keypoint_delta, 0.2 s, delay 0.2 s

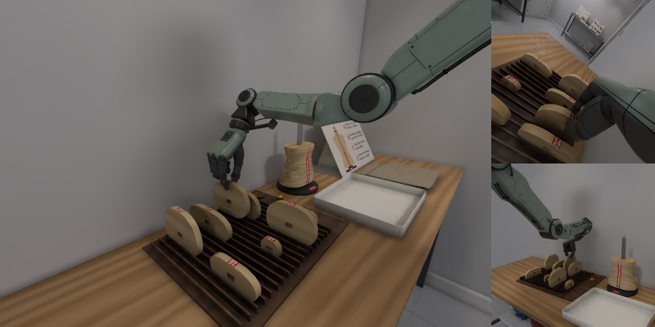R -55 273 636, 0 100 0, -68 0 -74, 1, tips 19 41 148, 21 70 150, 8 53 81, -13 49 73. Camera 416, -1 31 95, 100 2 0

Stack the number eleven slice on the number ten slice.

R520458514468499492473496500t502519493i503481493m500500496r500502495
